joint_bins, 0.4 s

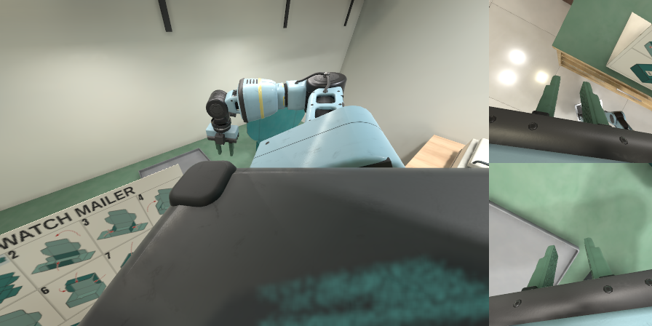R joints 69 101 -62 112 87 -82 -82, 312 -571 1004, 1 -11 -99, -100 -10 0, 40. L joints 115 65 -92 130 80 -75 -135, 433 242 1080, 39 -16 -91, -38 -93 0, 30. Torso joints 485. Base. Head -73 41. Camera 81 -80 1415, 22 -72 -66, -96 -29 0

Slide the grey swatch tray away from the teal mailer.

124 104 136 107 109 134 36 92 128 128 128 128 128 128 128 70 128 128 128 128 128 128
